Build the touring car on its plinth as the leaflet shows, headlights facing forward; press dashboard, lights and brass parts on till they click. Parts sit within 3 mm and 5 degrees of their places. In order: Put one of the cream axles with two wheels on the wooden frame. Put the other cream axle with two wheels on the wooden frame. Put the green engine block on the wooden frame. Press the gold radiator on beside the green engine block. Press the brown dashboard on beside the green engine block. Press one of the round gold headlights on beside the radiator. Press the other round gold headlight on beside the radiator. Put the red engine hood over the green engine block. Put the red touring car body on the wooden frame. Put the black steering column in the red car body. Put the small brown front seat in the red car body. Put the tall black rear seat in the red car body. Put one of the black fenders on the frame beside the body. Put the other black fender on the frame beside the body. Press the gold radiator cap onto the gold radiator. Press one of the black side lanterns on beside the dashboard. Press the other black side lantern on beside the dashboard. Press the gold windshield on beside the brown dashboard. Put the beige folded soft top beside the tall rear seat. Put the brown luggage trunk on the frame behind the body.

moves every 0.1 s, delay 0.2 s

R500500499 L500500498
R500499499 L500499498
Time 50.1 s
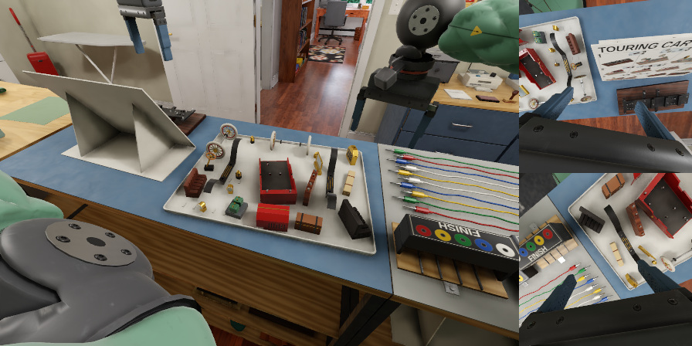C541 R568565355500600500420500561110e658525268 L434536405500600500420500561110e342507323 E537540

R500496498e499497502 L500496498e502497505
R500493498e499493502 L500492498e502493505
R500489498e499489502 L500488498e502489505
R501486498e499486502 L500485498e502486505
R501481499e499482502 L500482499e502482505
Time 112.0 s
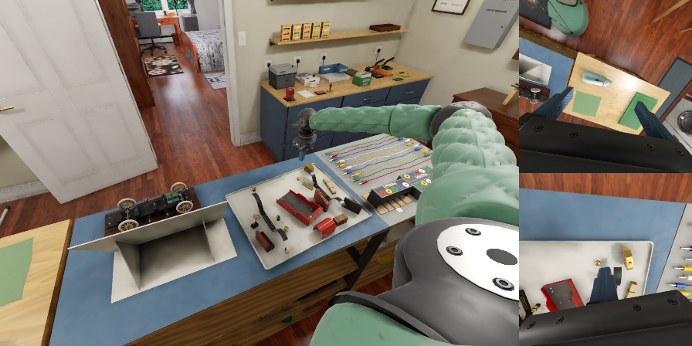C542 R550669463500600501576499565000e626570371 L308535222500600499417500445110e355506107 E466541

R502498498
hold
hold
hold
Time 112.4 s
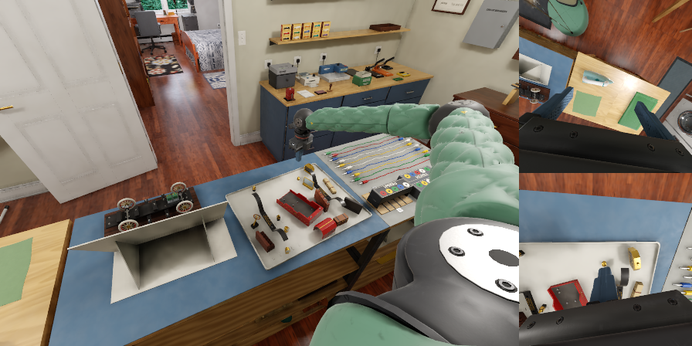C542 R549669462500600500577500564000e626569371 L308534221500600499417500445110e356506106 E466541

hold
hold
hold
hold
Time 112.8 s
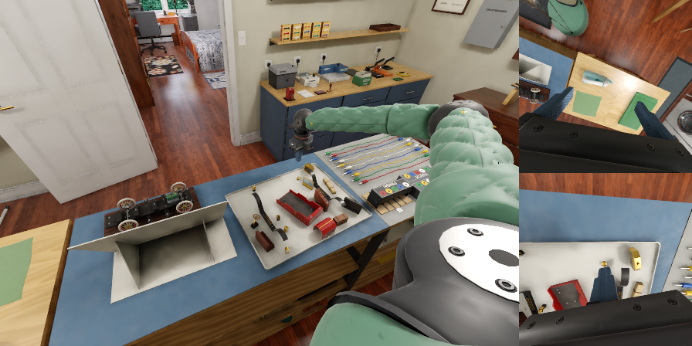C542 R548669462500600500576500564000e626569372 L308535222500600499417500445110e355506107 E466541

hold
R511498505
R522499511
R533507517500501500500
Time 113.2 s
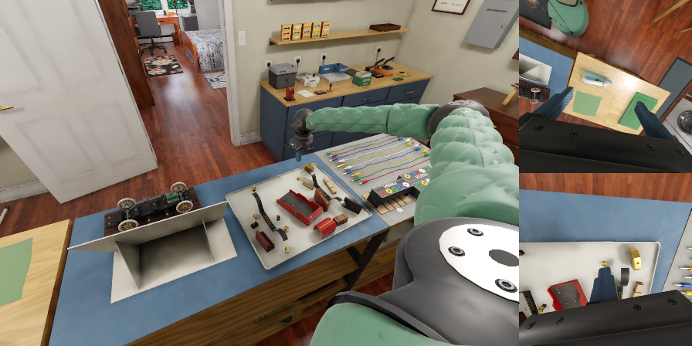C542 R549669462500600500576500564000e626569371 L308534222500600499417500445110e356506107 E466541

R535516518500501500528
R528520514500501500500
R517517508
R508508504
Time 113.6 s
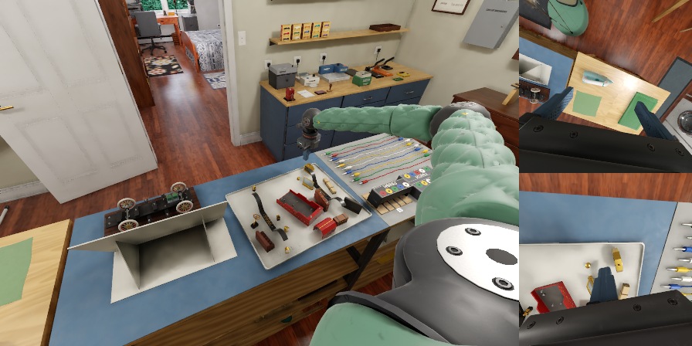C542 R560672468500600500577500564000e627570371 L308534222500600500417500445110e355506107 E466541

hold
hold
hold
R500498498
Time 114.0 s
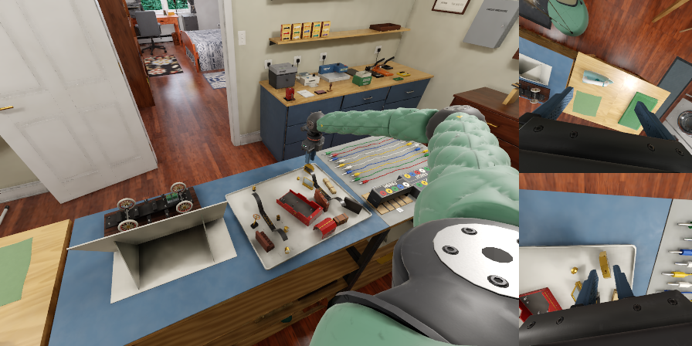C542 R565677471500600500577500563028e626572371 L308534222500600499417500445110e355506106 E466541

hold
hold
hold
R500507499
R500515499500499500500
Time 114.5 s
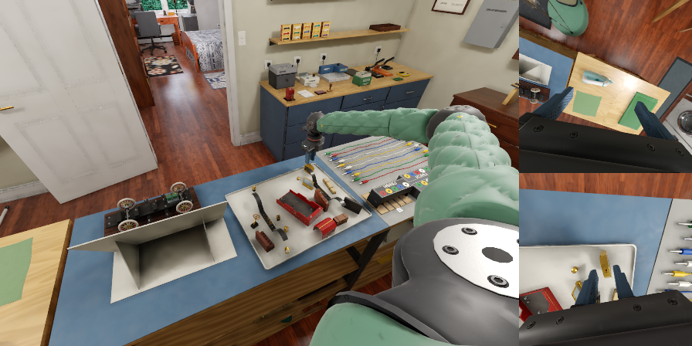C542 R565677471500600500577500563028e626572371 L308534222500600499417500445110e355506107 E466541

R500522499
R500523499
R500519499
R501510499
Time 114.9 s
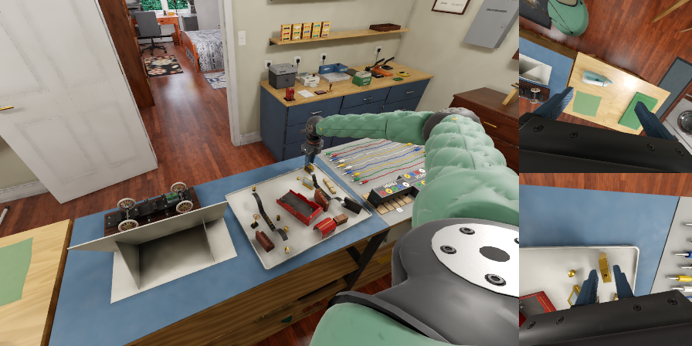C542 R565683471500600500577500564028e624575372 L308534222500600499417500445110e355506107 E466541

R500504498
L501499497
R500498499
R500498499500500500472
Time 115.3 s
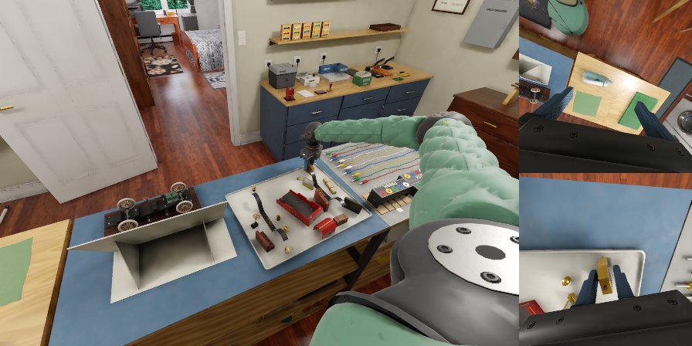C542 R565689470500600500577500564028e622577372 L308534222500600499417500445110e355506106 E466541

hold
hold
hold
hold
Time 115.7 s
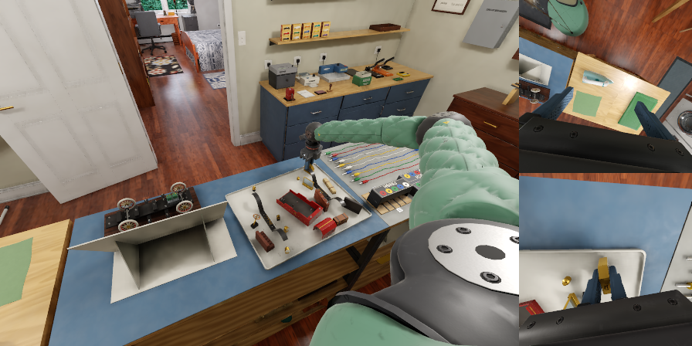C542 R565689471500600500577500564014e622577373 L308534222500600499417500445110e355506107 E466541

hold
R501486499
R500473499e502490501
R499461499e506485498
R495457497e505486499
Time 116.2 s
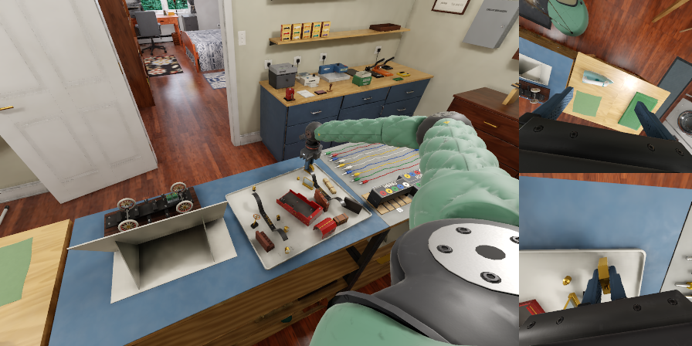C542 R565688470500600500577500564014e623577372 L308534222500600499417500445110e355506107 E466541

R481463492e499490503
R466476486500501500500
R450487481500502500500
R440494478500503500500
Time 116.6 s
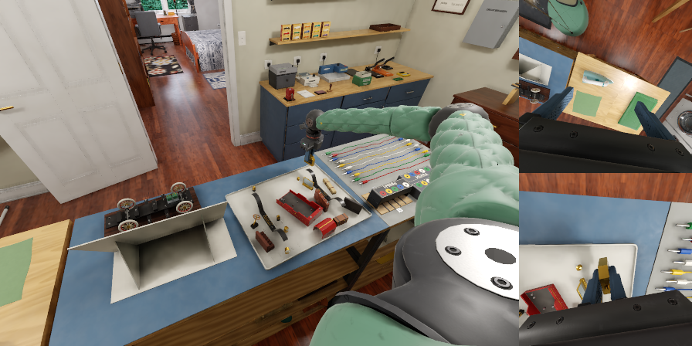C542 R561672469500600500577500564014e626570371 L308534221500600499417500445110e355506107 E466541

R435498476500503500500
R435498475500504500500
R435497474500504500500e467506518
R435497474500503501500e465506518
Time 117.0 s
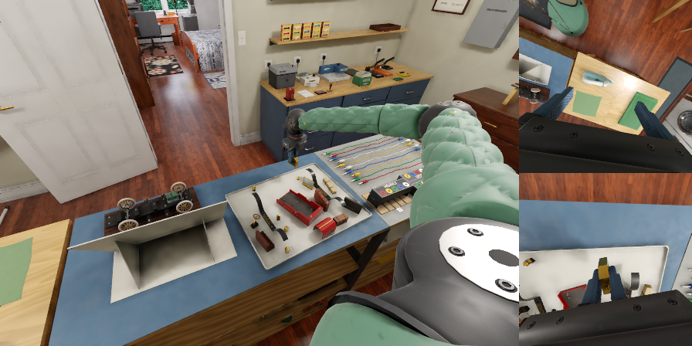C542 R538669461500600500579500561014e621571375 L308534222500600499417500445110e355506107 E466541

R435498475500503501500e462508518
R436499475499503500500e458511518
R435498475500503500500e455510518
R435498476500503501500e455510516
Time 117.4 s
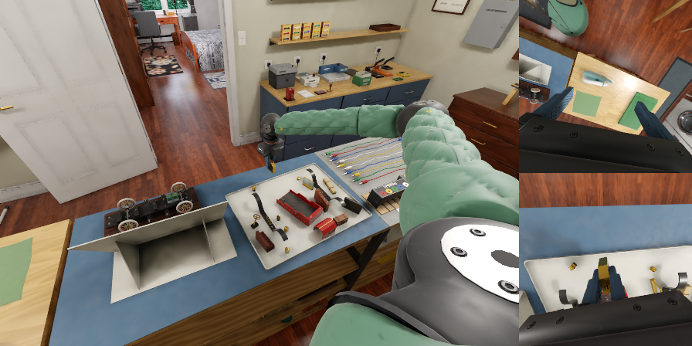C542 R511669451500600500582500557014e609573381 L309535221500600499417500445110e356506107 E466541

R435499475500503501500e451509516
R438498476500503500500e450510514
R435498475500503500500e445511513
R437499475500503500500e444511511
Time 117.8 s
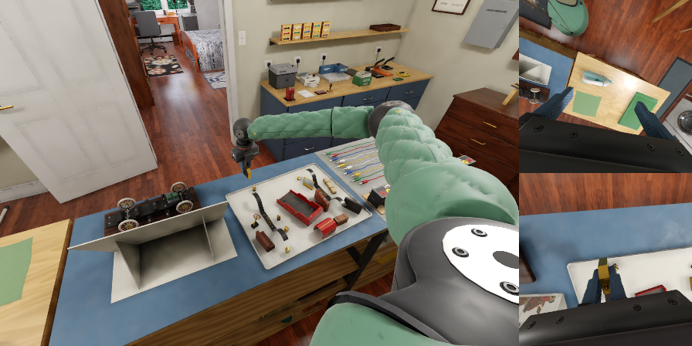C542 R484669441500600500585500553014e593576387 L309535221500600499417500445110e356506106 E466541

R437498476500503501500
R438498476500503501500
R439498477500503500500
R441500477500503500500
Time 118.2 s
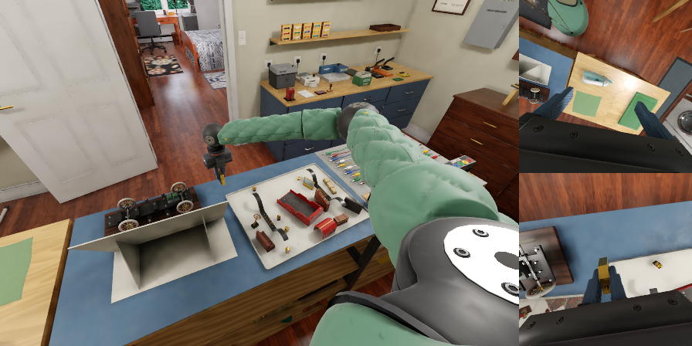C542 R456669431500600500587500549014e572580392 L309535221500600499417500445110e357506106 E466541

R448503480500503501500
R458506483
R473509489501501500500
R485511493501501500500
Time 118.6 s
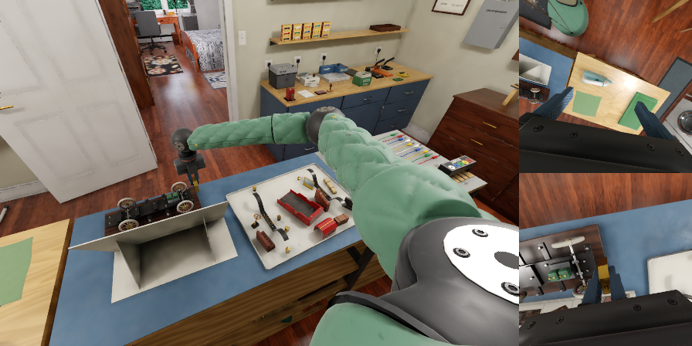C542 R430669422500600499589500545014e551584393 L309535221501600499417500445110e357506106 E466541

R494507497
hold
hold
hold
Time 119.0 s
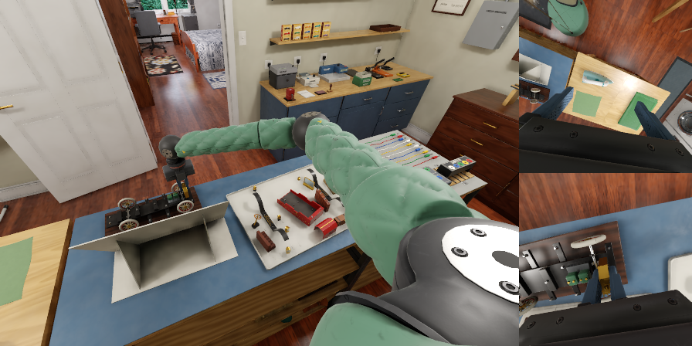C542 R422674418500600500590500544014e543587392 L310535221500600500417500445110e358506106 E466541

hold
hold
R502499500
hold
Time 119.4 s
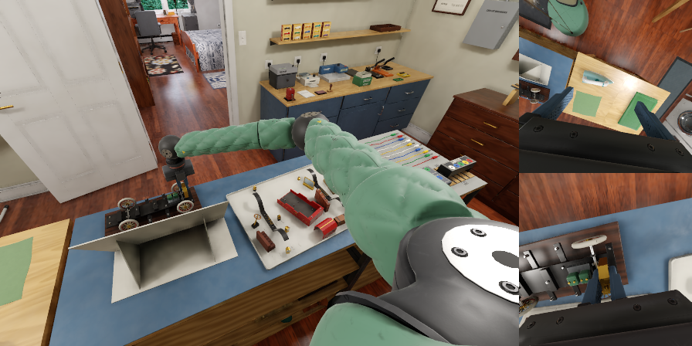C542 R422674419500600500590500544014e542587392 L309535221500600500417500445110e357506106 E466541

Re491498500
R502498500
hold
hold
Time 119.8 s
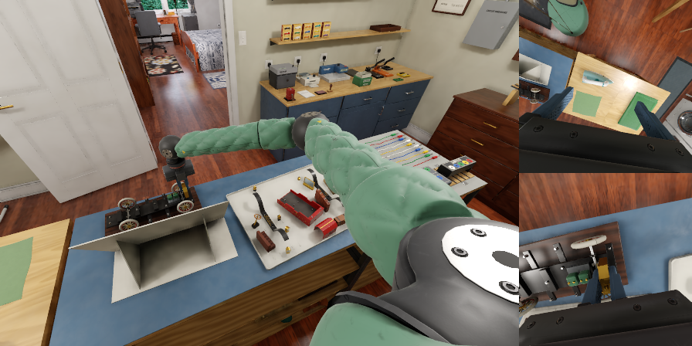C542 R422674419500600500590500544014e542586392 L309535221500600500417500445110e357506106 E466541

hold
R502500499
R502502499499500500500
R502503500
R501504500
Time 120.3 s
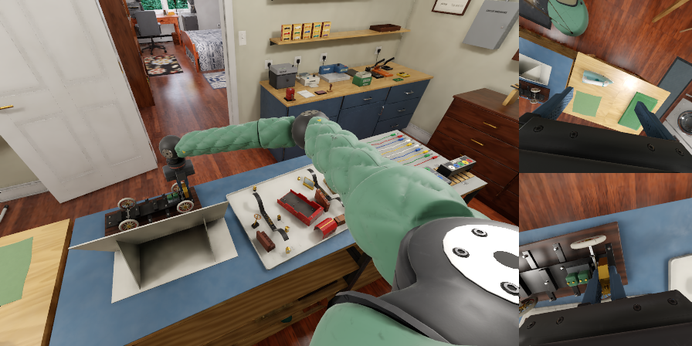C542 R422674419500600500590500544014e542586392 L309535221500600500417500445110e358506106 E466541

R501504499
R501504499
R502503500
R502504500
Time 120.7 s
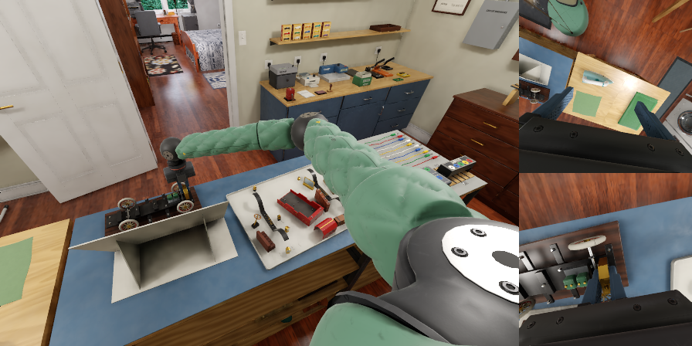C542 R422677419500600499590500544014e542587392 L309535221500600500417500445110e357506106 E466541

R502504500
R502507500
R502509500
R502510500
